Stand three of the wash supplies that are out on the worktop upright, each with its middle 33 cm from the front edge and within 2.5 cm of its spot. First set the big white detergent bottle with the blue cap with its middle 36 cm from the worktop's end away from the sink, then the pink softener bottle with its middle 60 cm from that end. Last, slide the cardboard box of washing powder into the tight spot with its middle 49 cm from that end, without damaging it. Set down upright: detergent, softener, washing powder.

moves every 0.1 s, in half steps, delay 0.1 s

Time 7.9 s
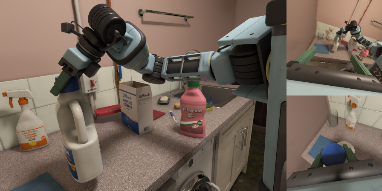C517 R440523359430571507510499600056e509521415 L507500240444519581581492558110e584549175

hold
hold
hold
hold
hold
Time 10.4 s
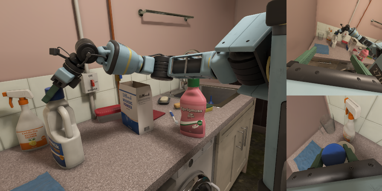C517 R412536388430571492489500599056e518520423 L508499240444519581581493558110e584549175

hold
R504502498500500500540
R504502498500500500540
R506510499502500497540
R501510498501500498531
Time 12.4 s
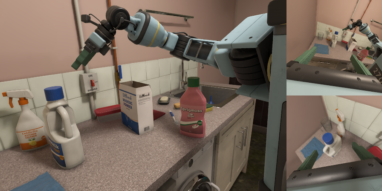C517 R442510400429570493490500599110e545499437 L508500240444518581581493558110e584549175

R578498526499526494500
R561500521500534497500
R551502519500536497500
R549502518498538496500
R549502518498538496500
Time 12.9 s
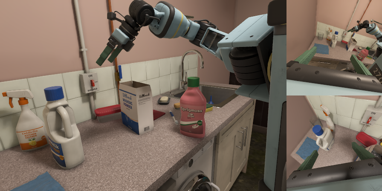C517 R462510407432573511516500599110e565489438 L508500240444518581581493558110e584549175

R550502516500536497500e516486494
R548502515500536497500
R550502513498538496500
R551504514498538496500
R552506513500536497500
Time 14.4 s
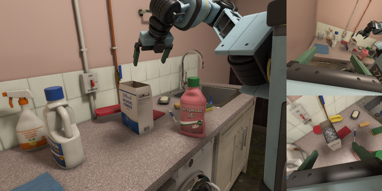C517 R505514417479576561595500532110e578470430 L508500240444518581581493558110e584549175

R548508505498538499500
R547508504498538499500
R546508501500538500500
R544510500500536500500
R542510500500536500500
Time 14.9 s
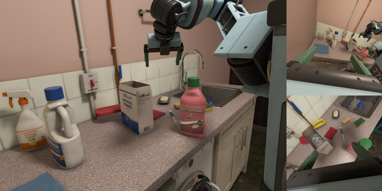C517 R518516417502577564600500496110e579464426 L508500240444518581581493558110e584549175

R542508500500538500500
R540508499498538499500
R538508498498538499500
R534510497500538500500
R532510496500538500500
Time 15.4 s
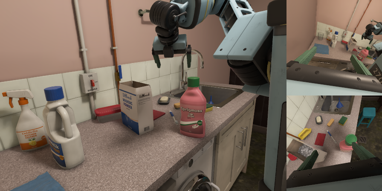C517 R529519417525577559592500462110e581461423 L508500240444518581581493558110e584549175

R532510496500536500500
R531510495500536500500
R526510494498538499500
R523510495498538499500
R522512496500534500500
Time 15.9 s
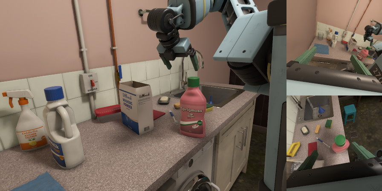C517 R538521416544577547573500431110e581457420 L508500240444518581581493558110e584549175

R521512498500530500500
R517510497500522500500
R512510496500514500500
R507508497
hold
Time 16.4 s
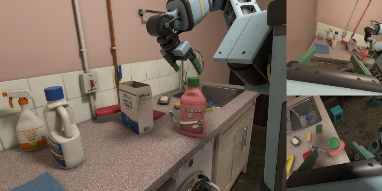C517 R543524415555576534553500415110e582456419 L508500240444518581581493558110e584549175

hold
hold
R502508504
R507516507e506512509
R515530513
R519540518
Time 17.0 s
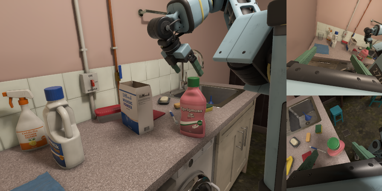C517 R544527416555576534553500415110e582457420 L508500240444518581581493558110e584549175

R525542520
R529542518
R527538517
R524532515
R517524510
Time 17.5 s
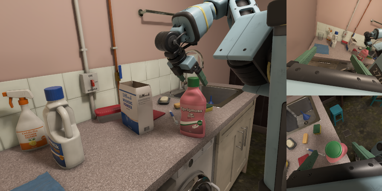C517 R551538421555576534553500415110e586460421 L508500240444518581581493558110e584549175

R510516507
hold
R502502501
hold
hold
R500498500500500500460
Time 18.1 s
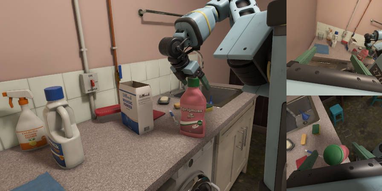C517 R553542422555577534553500415110e588461421 L508500240444518581581493558110e584549175

R500498500500500500460
R500500500500500500460
R500500500500500500460
R500500500500500500460
R500500500500500500460
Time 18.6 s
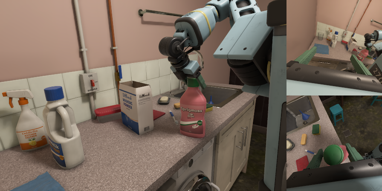C517 R553542422554577534553500415066e588461421 L508500240444518581581493558110e584549175

R500500500500500500460
R500500500500500500490
R500500500500500500490
R500494500500500500490
R500486500e510506503
R500472500e523516506
R501462498e526520509
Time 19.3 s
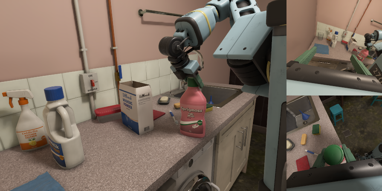C517 R553541423555577534553499415049e589461421 L508500241444518581581493558110e584549175

R500460497e521516505
R498470496e512510504
R497486498
hold
hold
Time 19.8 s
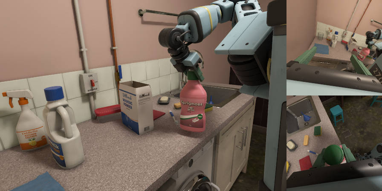C517 R553534422554577534553500415049e593465423 L508500240444518581581493558110e584549175

R501494498
R498494499
R488494496
R472494495500498500500
R453494494500490500500
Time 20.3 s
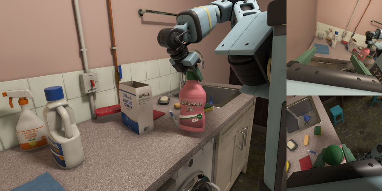C517 R552534422555577534553500415049e592465423 L508499240444518581581493558110e584549175

R436492494502480501500e437482502
R434492493502472501500e440482499
R439494493500466500500e451498507
R443494494499462502500
R447494495499460502500
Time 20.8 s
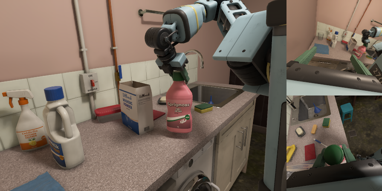C517 R535534421545576546572500431049e577463425 L508500240444518581581493558110e584549175

R449494493500462500500e466490496
R448492490501462498500e466482488
R448492490502462501500e473494496
R448494490500462500500
R450492491500462500500
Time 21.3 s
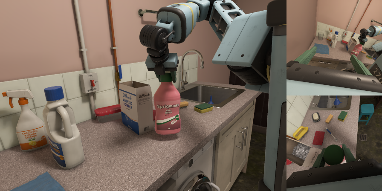C517 R521533419525576559592500462049e568462425 L508500240444518581581493558110e584549175

R449494489500462500500
R450494487500462503500
R452494485500462503500
R453492484500462500500
R453494484500462500500
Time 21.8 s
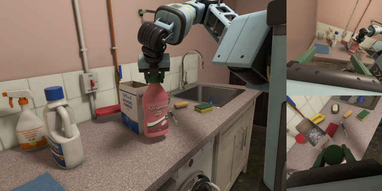C517 R507533416501577564600500497049e563465427 L508500240444518581581493558110e584549175

R453494484500462500500
R455492480500462500500
R456492479500462500500
R455492478502462501500
R457494477502464501500
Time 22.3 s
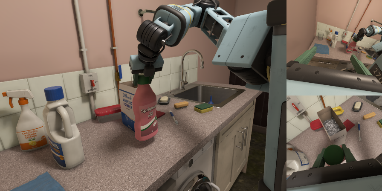C517 R494533412479577560594500533049e560468429 L508500240444518581581493558110e584549175

R457494477500464500500
R457494482500462500500
R454492485499462502500
R455494490499462502500
R455492498500462500500
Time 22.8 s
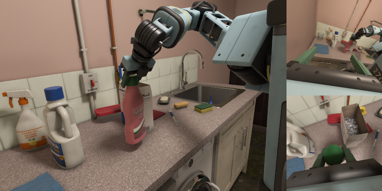C517 R481533407459577549576500565049e559472431 L508500240444518581581493558110e584549175

R459494505502462501500
R461492509502462501500
R465492515500462500500
R468492521500464500500
R471492524502462501500
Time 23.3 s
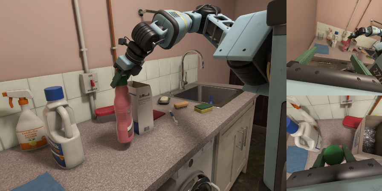C517 R469533410444577531548500588049e564474433 L508500240444518581581493558110e584549175

R474492526502462501500
R479494527500462500500
R480494528500462500500
R482492529502462501500
R484492530502462501500
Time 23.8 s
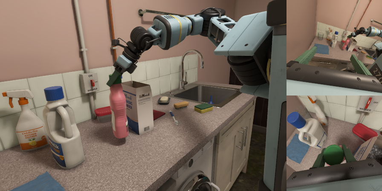C517 R462533417436577508514500599049e570477434 L508500240444518581581493558110e584549175

R485494528500464500500
R486496530500464500500
R488506531502470501500
R488516531502478501500
R494528523503486500500
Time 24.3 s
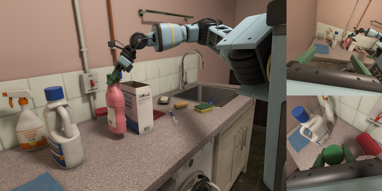C517 R457534426437576488482501598049e570486438 L508500241444518581581493558110e584549175

R498532513
R502526504
R503512500
R504504498
hold
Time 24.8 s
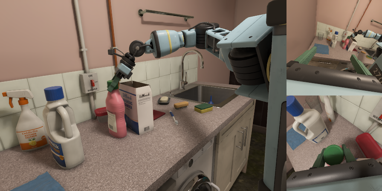C517 R456542429437577486478500598049e568490439 L508500240444518581581493558110e584549175

R501496498
hold
R500502500500500500540
R501502498499500502540
R501502498500500500540
R500502500500500500540
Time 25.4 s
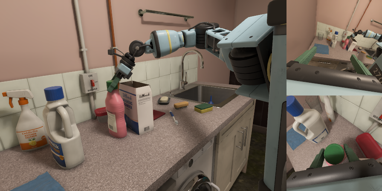C517 R456542428437576486478500598067e568490439 L508500240444518581581493558110e584549175

R500502500500498500529
hold
R502500501500500500500
hold
R500498500
R506488502
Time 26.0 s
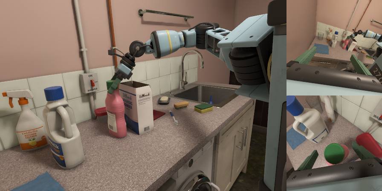C517 R456542429437577486477500597110e568490439 L508500240444518581581493558110e584549175

R515474503
R526450509
R534432517500502500500
R535430523500508497500
R531440525501516496500
